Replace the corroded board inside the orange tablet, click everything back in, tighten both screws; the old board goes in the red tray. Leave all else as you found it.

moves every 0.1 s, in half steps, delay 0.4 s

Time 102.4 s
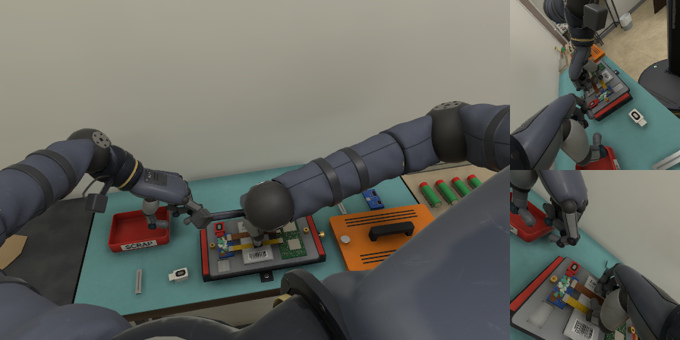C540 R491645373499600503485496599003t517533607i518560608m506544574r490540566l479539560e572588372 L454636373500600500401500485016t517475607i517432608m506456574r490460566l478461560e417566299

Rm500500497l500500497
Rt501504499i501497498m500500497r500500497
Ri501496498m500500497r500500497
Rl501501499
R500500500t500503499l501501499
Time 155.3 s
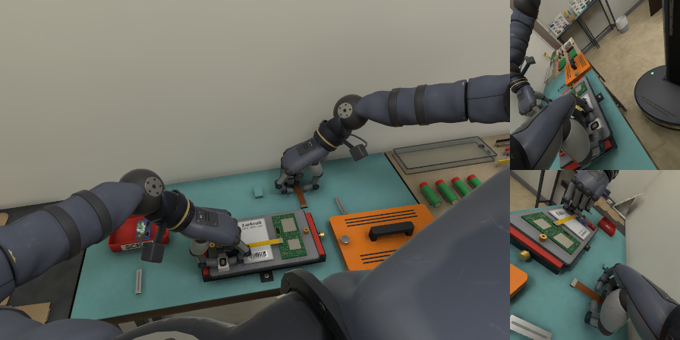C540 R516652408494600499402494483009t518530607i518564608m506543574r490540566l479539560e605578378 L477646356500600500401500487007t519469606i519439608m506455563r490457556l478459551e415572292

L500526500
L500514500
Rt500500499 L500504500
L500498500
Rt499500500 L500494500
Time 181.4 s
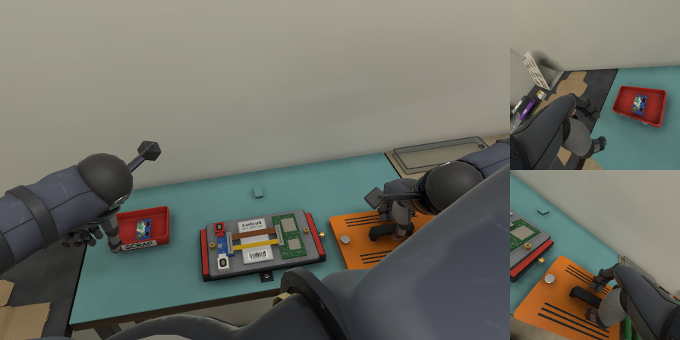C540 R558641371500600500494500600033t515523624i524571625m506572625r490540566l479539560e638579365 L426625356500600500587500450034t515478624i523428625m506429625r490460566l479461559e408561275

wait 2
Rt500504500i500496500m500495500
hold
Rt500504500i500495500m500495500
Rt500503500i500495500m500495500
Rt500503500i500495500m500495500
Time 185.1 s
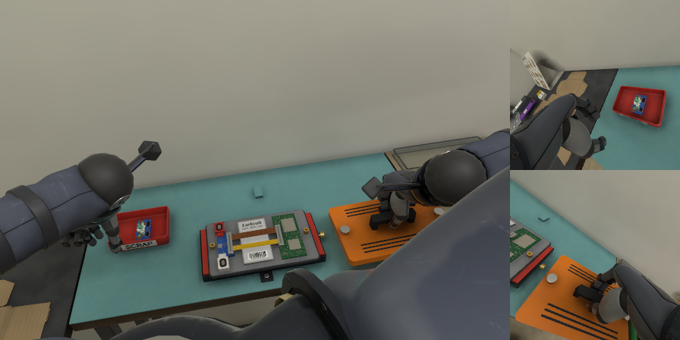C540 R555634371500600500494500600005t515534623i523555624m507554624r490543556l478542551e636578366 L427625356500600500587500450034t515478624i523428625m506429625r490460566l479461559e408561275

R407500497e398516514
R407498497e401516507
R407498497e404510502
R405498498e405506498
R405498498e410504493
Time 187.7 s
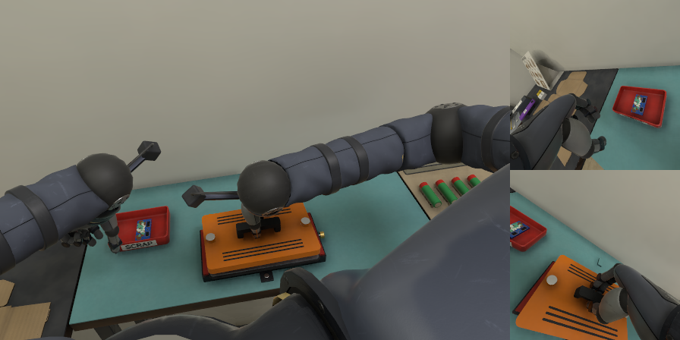C540 R493635369498600498496502600005t514534623i524554624m506554625r490543556l478542551e571588371 L426625356500600500587500450034t515478624i523428625m506429625r490460566l479461559e408561275

R500508498
R501510498
R502510500
R500506500
R500504500
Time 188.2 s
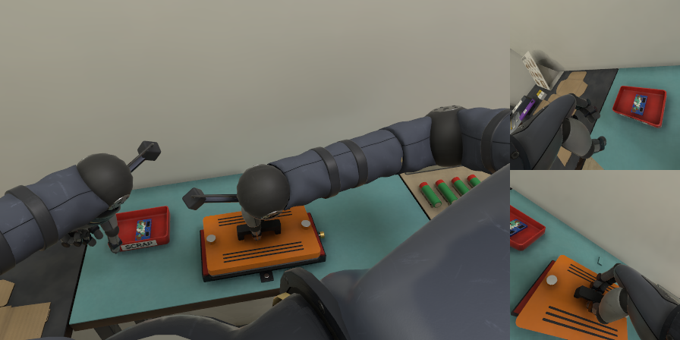C540 R493637369498600498498502600005t514534623i524554624m506554625r490543556l478542551e571589371 L426625356500600500587500450034t515478624i523428625m506429625r490460566l479461559e408561275

R500502500
Rt505525490
R500500500
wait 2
R500498500t503513496i499495499m500497499
R500496502t500501500i500499500m500499500
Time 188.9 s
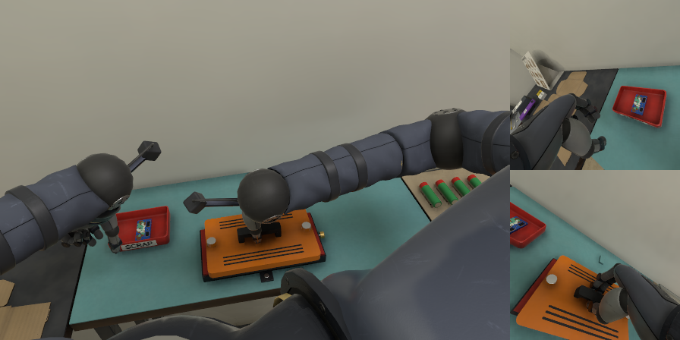C540 R493639369499600498498502600005t515534623i524555624m506554624r490543556l478542551e571590370 L426625356500600500587500450034t515478624i523428625m506429625r490460566l479461559e408561275

Rt500499500i500502500m500501500
R500500502t500498500i500503500m500503500
Rt500497499i500505500m500505500
Rt500493500i501511501m500513501r500499502l500499501
Rt501484500i501520501m500521500r500496504l501498505
Rt501489501i500515501m500518500r500499505l500499504
Rt500495500i499508500m500510500r500499503l501498504
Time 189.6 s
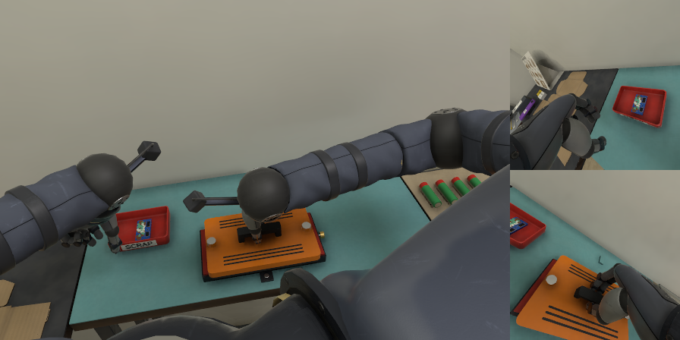C540 R493639369498600498498502600009t514531624i524556624m506555624r490543556l478542551e571590370 L426625356500600500587500450034t515478624i523428625m506429625r490460566l479461559e408561275

Ri499502500m500501500r500501504l501499504
Rt500501500m500498500l501500504
R500498500i500499501m500498501r500501503
R500488500r500500502
R501478498i500499500l500500501
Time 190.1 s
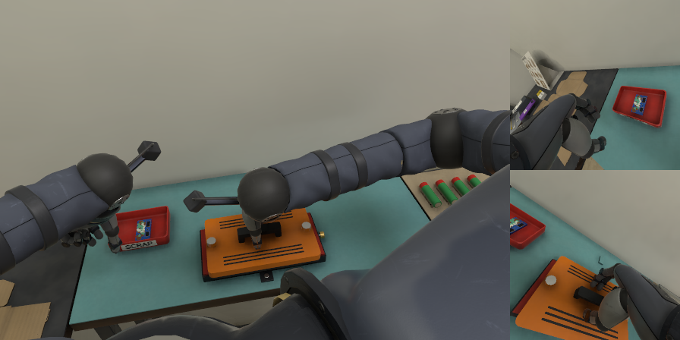C540 R493639370498600498498502600042t515518624i524575625m506577625r490541561l478539556e571590370 L426625356500600500587500450034t515478624i523428625m506429625r490460566l479461559e408561275

R501474498r500499501
R500472500r500499501e498482509
R500472502
R500474500500494500500
R506484501500468500500
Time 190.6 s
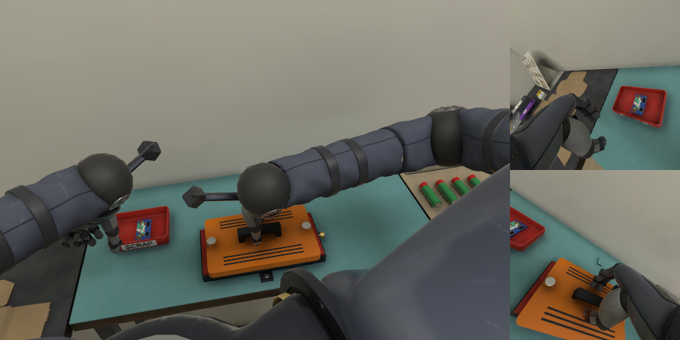C540 R493636370498600498498502600040t515519624i524574626m506575625r490541565l479539559e571589371 L426625356500600500587500450034t515478624i523428625m506429625r490460566l479461559e408561275

R511492502500440500500
R519498504500426500500e577470529
R521500503500422500500e585466527
R523500503500420500500e585466521
R525500502500422500500e584466515
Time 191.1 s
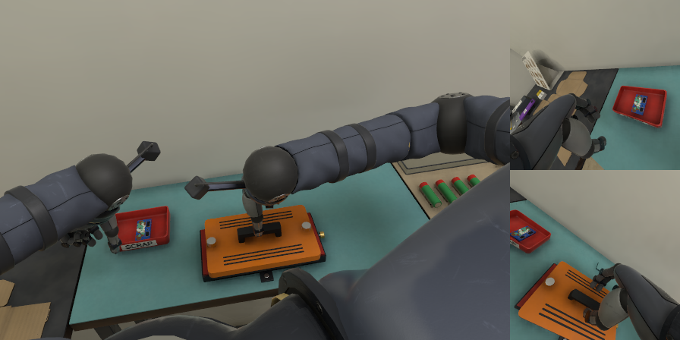C540 R493630370499600498482502598040t515519624i524574625m506575625r490540566l479539560e573585373 L426625356500600500587500450034t515478624i523428625m506429625r490460566l479461559e408561275

R525500502500422502500e578464510
R525498502500422502500
R528498504500422502500
R528500504498422500500
R524500505498426500500e524450507
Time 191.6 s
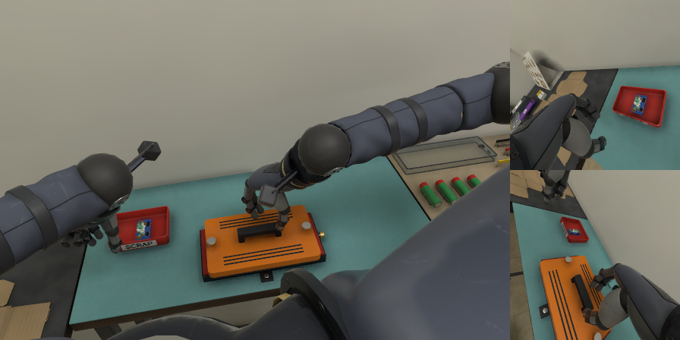C540 R499630370501600498427502568040t515519624i524574625m506575625r490540566l479539560e594576380 L426625356500600500587500450034t515478624i523428625m506429625r490460566l479461559e408561275

R521500503499430502500e510456506
R522500505500432502500e507478503
R522500505500432500500
R523500503498430500500
R523500503498426500500
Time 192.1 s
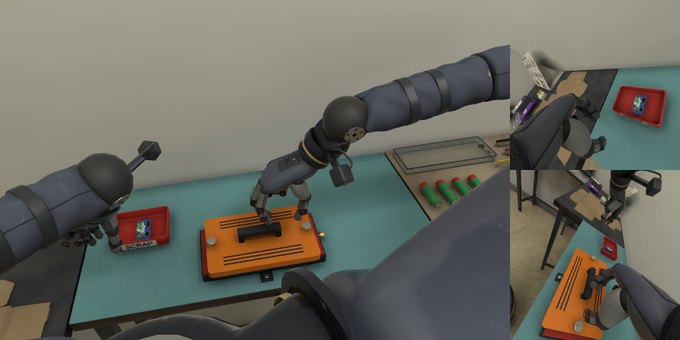C540 R506630371502600499400502498040t515519624i524574625m506575625r490540566l479539560e607565381 L426625356500600500587500450034t515478624i523428625m506429625r490460566l479461559e408561275

R523502503500424500500
R521504503500422500500
R519508502500420500500e451508503
R515510503500422500500e443502503
R511512504500422500500e436504501
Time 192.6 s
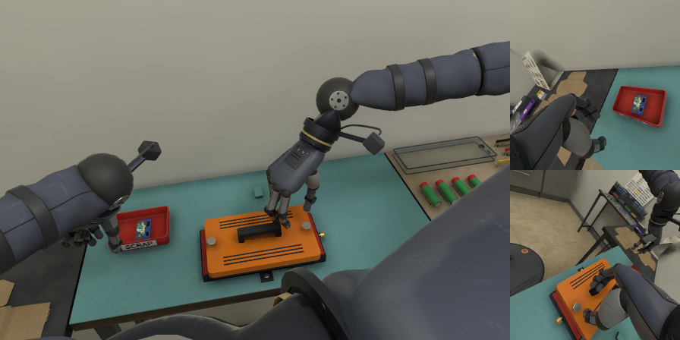C540 R512630372501600500422501438040t515519624i524574625m506575625r490540566l479539560e606565381 L427625356500600500587500450034t515478624i523428625m506429625r490460566l479461559e408561275

R509512502500422500500e432502500
R506512501502422500500e432498498
R502508500502422500500e429490496
R500506500500436500500e441486495
R500504500500466500500
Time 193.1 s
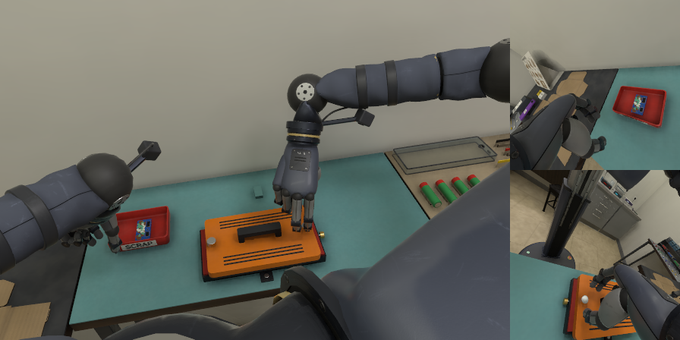C540 R516632373500600499482499402040t515519624i524574625m506575625r490540566l479539560e593568382 L426625356500600500587500450034t515478624i523428625m506429625r490460566l479461559e408561275

hold
hold
hold
hold
L530504507500482500500t500499500
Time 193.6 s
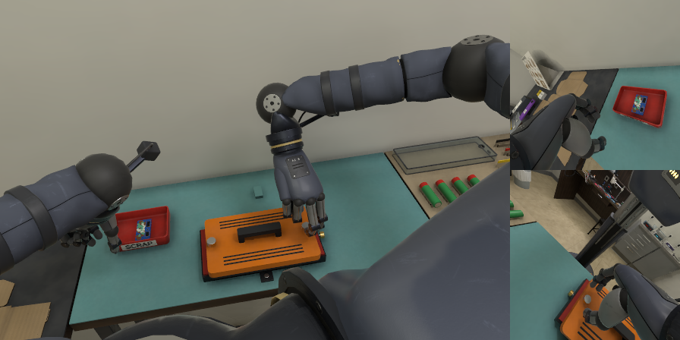C540 R517634373500600499532499405040t515519624i524574625m506575625r490540566l479539560e579566381 L426625356500600500587500450034t515478624i523428625m506429625r490460566l479461559e408561275

L565508513500464500500t500494499i500503499m500503499r500500499l500500499
L591510519500456500500t500497500i500503500m500503500r501500500l500500501
L600510522500456500500t500496500i500502500m500502500l501500500
L602510521500456500500t501491498i500504499m500504499r500499498l501500498e559526609
L601512519498456500500t500499500i501500500m500501500r499500500l501500500e568504613
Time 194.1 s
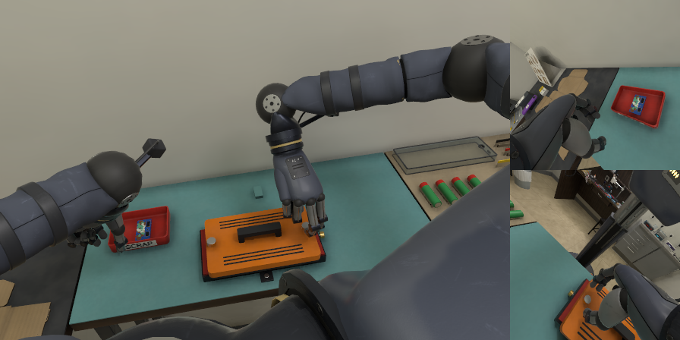C540 R517634373500600500532500405040t515519624i524574625m506575625r490540566l479539560e579566381 L431626357501600500591500458033t515477624i523428625m506429625r490460566l479461559e408562278

L602510521498456500500t500504501i500500501m500499501r500500501l500500501e576486611
L597512520500456500500i500499501m500498501e579484598
L576520515500456500500e569486576
L549528509500458500500t500501500e553492551
L522520505500474500500e529494526
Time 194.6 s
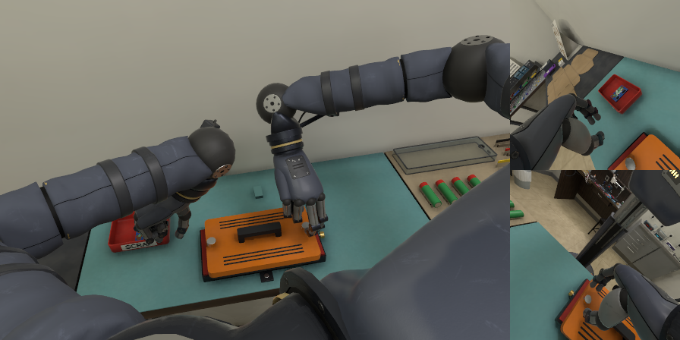C540 R517634373500600500532500405040t515519624i524574625m506575625r490540566l479539560e579566381 L454629362500600500600500494020t516469623i524433624m506434624r490460565l479461558e422569306

L504506501
L498500499500498498500
hold
L500500500
R500498500
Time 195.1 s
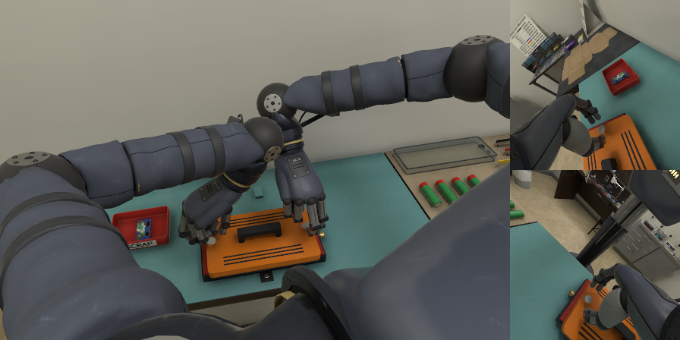C540 R517634373500600500532500405040t515519624i524574625m506575625r490540566l479539560e579566381 L471634366499600500596500529028t515475625i524432625m506432625r490460566l479461560e438566324

R500498500e500502502 L500498500e498502500
Re500506502 Le498506500
Re503512503 L500498500e496512499
Re503514503 Le496514499
Re503516503 Le494518499
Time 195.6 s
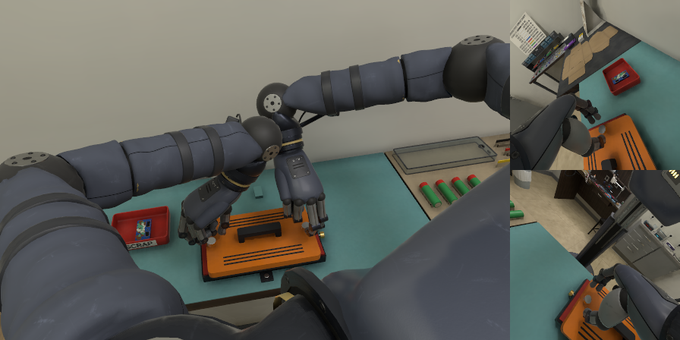C540 R517634373500600500532500405040t515519624i524574625m506575625r490540566l479539560e579566381 L471634366500600500595500530028t515475624i524432625m506432625r490460566l479461560e437566324

Re503516503 Le494514501
Re503520503 Le497508503
Re503520503 Le497500503
Re503520503 Le499498502
Re503520503 Le499500502
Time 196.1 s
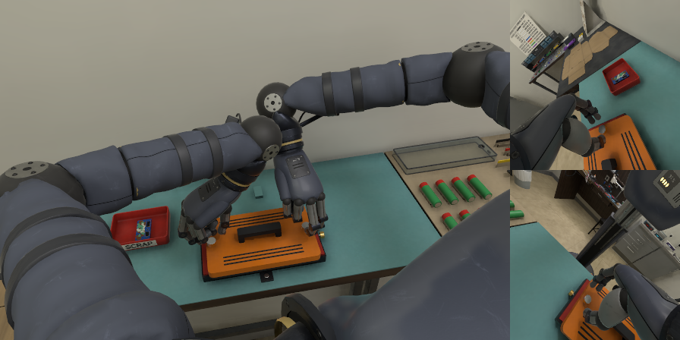C540 R517634373500600500532500405040t515519624i524574625m506575625r490540566l479539560e580569382 L471634366500600500595500530028t515475624i524432625m506432625r490460566l479461560e436569324

Re501520504 Le499502502
Re500522502 Le500504498
Re500520502 Le500504500
Re500518500 Le502504500
Re500514500 Le502504500
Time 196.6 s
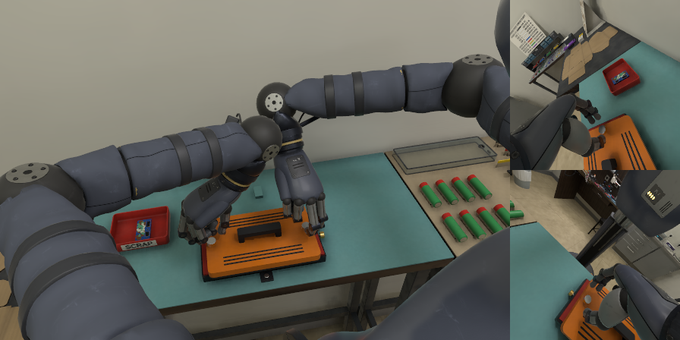C540 R517634373500600500532500405040t515519624i524574625m506575625r490540566l479539560e581574383 L471634366500600500595500530028t515475624i524432625m506432625r490460566l479461560e436570324

R500502500e500510500 L500502500e500502498
Re500508500 Le500502498
L500500500
hold
hold
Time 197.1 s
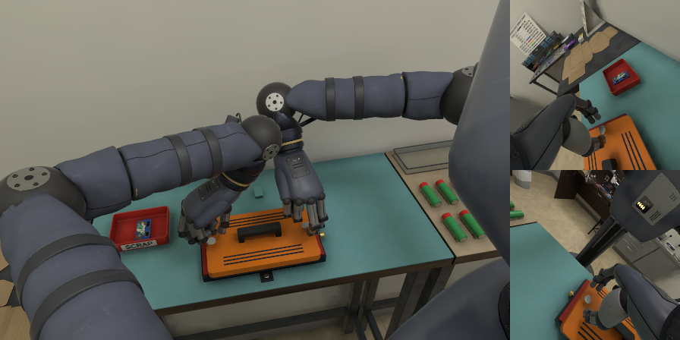C540 R517634373500600500532500405040t515519624i524574625m506575625r490540566l479539560e581579383 L471634366500600500595500530028t515475624i524432625m506432625r490460566l479461560e436571324

hold
R500516500502500500500t500501500i500499500m500498500 L500516500e505494503
R502528500t500504500i500495500m500495500 L500528500e507488504
R501526498m500495500 L500524500e507488504
R500514500t500504500i500496500m500496500 L500512500e505490503
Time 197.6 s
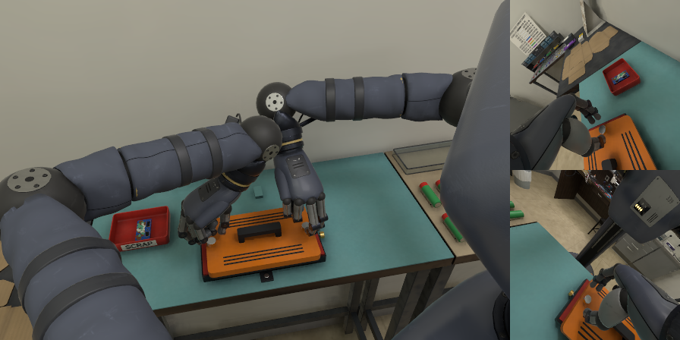C540 R517634373500600500532500405040t515519624i524574625m506575625r490540566l479539560e581580383 L471634366500600500595500530028t515475624i524432625m506432625r490460566l479461560e436571324

Rt500501500i500499500m500499500 Le502494501
Rt500506499i500497499m500496499r500500499l500500499 L500502500
Rt500502500i500499500m500499500r500500501l501500500 L500502500500502500500
Rt500505499i500497499m500497499r500500499
Rt501511498i499494499m500495498r500500497l500500498
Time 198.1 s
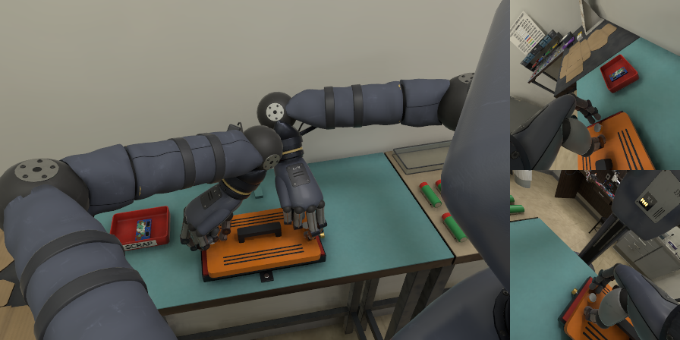C540 R517638373500600500532500405031t515523624i524569625m506569625r490540566l479539560e581582383 L471638366500600500595500530028t515475624i524432625m506432625r490460566l479461560e437569325

Rt500501500i500497500m500496500r500500501l499500500 Lt500495500i500504500m500504500
Rt500500501i500499501m500497501r500500501l500500501 L500498500i500505500m500505500e502490500
R500500500500502498500t499499501i501499501m500498501r500500502 L500498500500502500500t500495500i500505500m500505500e504482499
Rt500502501i500497501m500496501 Lt500495500i500505500m500505500
R500498500500502500500t500503500i500496500m500496500 L500498500500502500500t500495500i500505500m500505500
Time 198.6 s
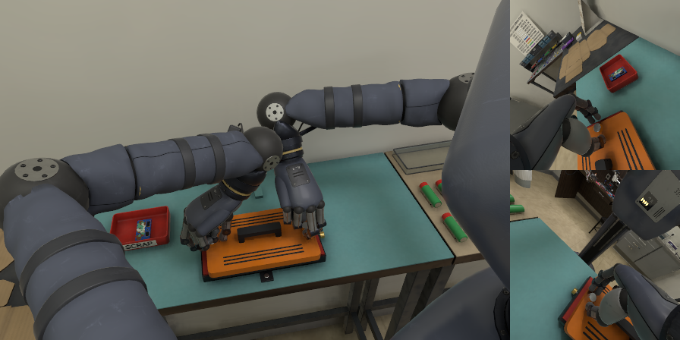C540 R517638373500600500532500405016t516532623i523563624m506564624r490540564l479539558e581582383 L471638366500600500596500529028t515475624i524432625m506432625r490460566l479461560e437569325

R500498498500504500500t500503501i500495500m501500500 L500500500500502500500t500495500i500506500m500505500
R500500500500504500500t500504500i500494499m500501499 L500500500500504500500t499500500i500506500m500501500
R500500500500504500500t500502500i500496500 L500500500500506500500t500498499i500501499m500502499
R500500500500514500500t500505498i499498499m500496499r500500499l500500499 L500500500500514500500t500492497i499503498m500504498r500500499l500500499
R500502500500548500500t501510497i498495498m500493498r500500497l500500497 L500500500500548500500t501486496i499505498m500506497r500500497l500500497
